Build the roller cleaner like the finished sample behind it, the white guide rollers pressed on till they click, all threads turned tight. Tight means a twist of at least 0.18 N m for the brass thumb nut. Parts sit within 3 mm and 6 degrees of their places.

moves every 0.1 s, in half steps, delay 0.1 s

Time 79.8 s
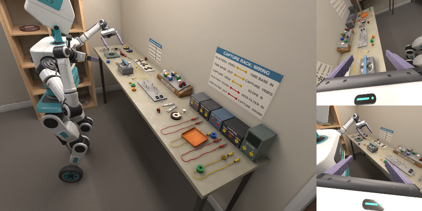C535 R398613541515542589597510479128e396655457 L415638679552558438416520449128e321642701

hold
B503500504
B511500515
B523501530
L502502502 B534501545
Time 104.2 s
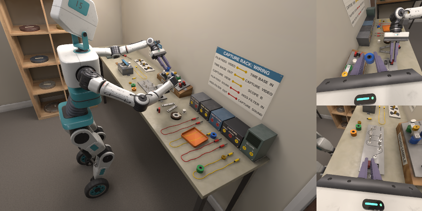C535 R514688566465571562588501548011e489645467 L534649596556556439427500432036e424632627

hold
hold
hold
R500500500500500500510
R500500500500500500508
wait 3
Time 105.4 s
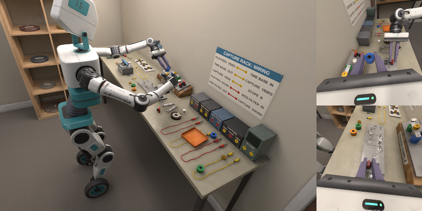C535 R515685565467570563589501545019e489644465 L531652597558556441428500430036e421637631

R539476463500530500500 L438566528500490500500
R547494454502536500500 L430574529498488500500
R551502451502538500500 L428576530498488500500
R553502451502538502500 L432572529500488500500
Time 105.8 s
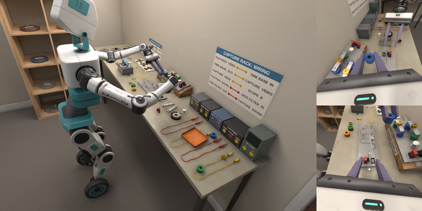C535 R523682557482570569597500525050e485642453 L519665603562556446434500425036e403655642

R553504451502538502500 L438572528500490500500
R553504449502540500500 L451564522500492500500e432536521
R551502449502540500500 L470552513e455522511
R551502449502538500500 L485534504500498500500
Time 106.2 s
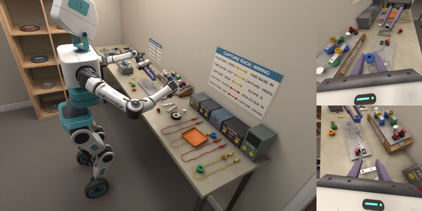C535 R536682545506569573600500492050e480640442 L506681608567556451440501420036e389663647

R552504447500538500500
R552504447500538500500
R552502447502538498500
R552504445502538498500 L500500500
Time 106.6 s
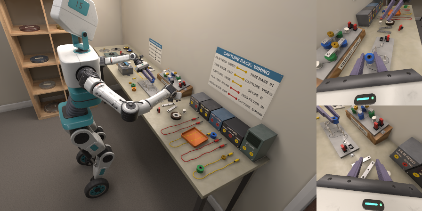C535 R546683535524568569594500467050e476638435 L505683609567556451441501420036e388664647

R550504445502538500500
R550502445502540500500
R550502445500540498500
R550502443500538498500
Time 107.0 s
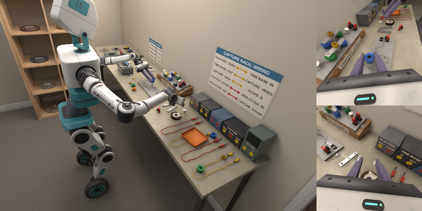C535 R558683522546567558579500438050e473636431 L505683608567556451440501420036e387664647

R550502443502538500500
R551504441502540500500e497494496
R549504442500540498500e502496502
R550502443500540498500e502496502
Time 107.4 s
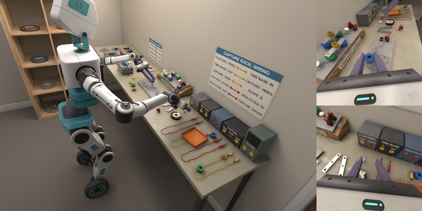C535 R568684511559566546561500421050e472635430 L505683609567556451441501420036e387664647

R547502442500540498500e505500505
R547502442500540498500e508508511
R547502442502538498500
R547504442502538498500
